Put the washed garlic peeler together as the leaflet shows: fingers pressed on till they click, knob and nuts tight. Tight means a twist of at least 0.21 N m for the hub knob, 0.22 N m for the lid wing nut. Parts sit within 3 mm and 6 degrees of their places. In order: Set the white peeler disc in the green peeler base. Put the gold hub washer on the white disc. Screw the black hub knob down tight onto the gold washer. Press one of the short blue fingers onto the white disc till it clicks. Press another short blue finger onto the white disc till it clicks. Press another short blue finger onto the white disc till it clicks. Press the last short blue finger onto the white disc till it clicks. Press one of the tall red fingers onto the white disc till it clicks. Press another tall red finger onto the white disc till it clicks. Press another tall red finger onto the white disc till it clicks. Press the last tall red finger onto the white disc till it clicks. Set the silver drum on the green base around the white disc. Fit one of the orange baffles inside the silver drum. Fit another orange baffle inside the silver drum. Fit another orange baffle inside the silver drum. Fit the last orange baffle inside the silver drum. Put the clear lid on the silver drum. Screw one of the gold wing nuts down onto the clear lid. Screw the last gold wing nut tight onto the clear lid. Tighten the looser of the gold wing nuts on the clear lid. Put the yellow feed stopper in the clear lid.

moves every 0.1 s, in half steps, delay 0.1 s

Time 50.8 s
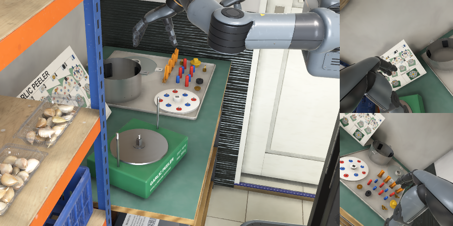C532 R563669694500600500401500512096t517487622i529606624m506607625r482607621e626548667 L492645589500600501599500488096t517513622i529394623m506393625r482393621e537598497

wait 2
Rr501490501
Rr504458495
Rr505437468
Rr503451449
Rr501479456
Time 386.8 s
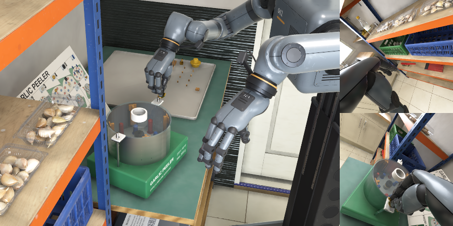C532 R496681569498600497440497420000t517541623i524553624m506545621r486543556e556661662 L533640441500600500577500564096t517513622i529394623m506393625r482393621e640579452

hold
hold
R494504501
R490502500
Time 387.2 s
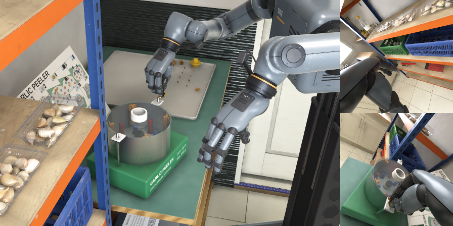C532 R496681569498600497440497420000t517542623i524553624m506545621r486543556e557660663 L533640441500600501577500564096t517513622i529394623m506393625r482393621e640579452

R491504502t506532483i499483492m500493495
R497504505
R501504504
R506502501t505529485i499484492m500494496
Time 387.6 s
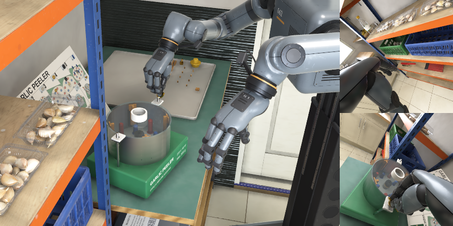C532 R495682570499600497440497420000t517542623i524553624m506545620r486543556e557660663 L533640440500600501577500564096t517513622i529394623m506393625r482393621e640579452

R508502500t504523489i499487494m500496498
R509502498t505527487i499485493m500495497
R506502493t506530485i499483492m500493496
R502502492t506531483i499482491
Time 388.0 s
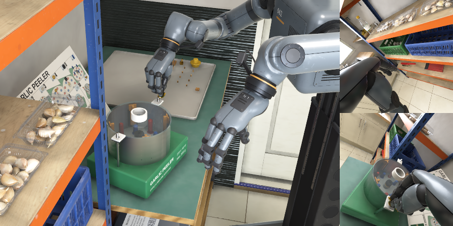C532 R497682570498600497440497420000t517542623i524553624m506546620r486543556e557661663 L533640441500600501577500564096t517513622i529394623m506393625r482393621e640579452

R498502491m500493495
R496502491
R493504492i499483492
R491504494t506533482m500493496 L498502498
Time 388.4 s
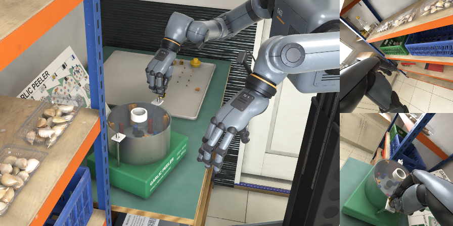C532 R497681569498600497440497420000t516541623i524552624m506545620r486543556e557661662 L533640441500600500577500564096t517513622i529394623m506393625r482393621e640579452

R489506495
R488506499
R491508502
R495508503
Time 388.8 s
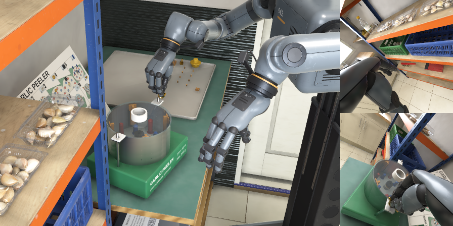C532 R496681569498600497440497420000t516541623i524552624m506545620r486543556e556661662 L533640441499600500577500564096t517513622i529394623m506393625r482393621e640579452

hold
hold
hold
R496494501
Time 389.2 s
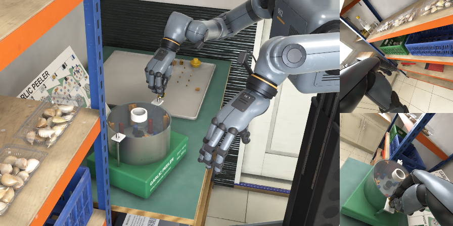C532 R496681569498600497440497420000t516541623i524552624m506545620r486543556e556661662 L533640441500600501577500564096t517513622i529394623m506393625r482393621e640579452

R496482501
R498474502t505531484i499485493m500494497
R500474502t503521490i499490496m500496498
R502482500t504524487i499487494m500495497 L502498502
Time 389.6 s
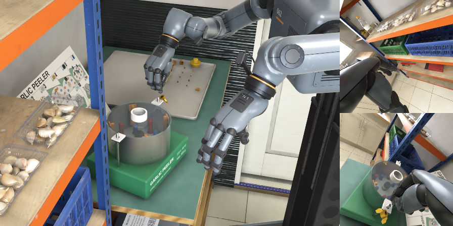C532 R496677569499600497440497420000t517546622i524551624m506545620r486543556e555659663 L533640440500600501577500564096t517513622i529394623m506393625r482393621e640579452

R502492500t505527485i499484493m500493496
R500498500t505528484i499483492m500492496
Rm500492495 L500502498
Rt505528484
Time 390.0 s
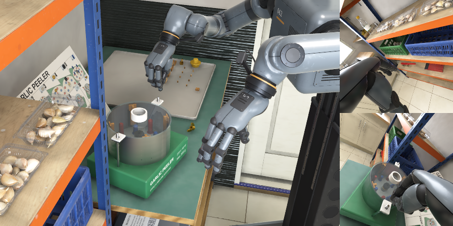C532 R496676569498600497440497420000t517547622i524553625m506545620r486543556e554659663 L533640441500600501577500564096t517513622i529394623m506393625r482393621e640579452

R500500498t504525486i499484493m500493497r500501499
Rt503518491i499488495m500497499r500501498
Rt501510494i499493497m500501501r500501498
Rt500502498i500497499m500504503r500501498
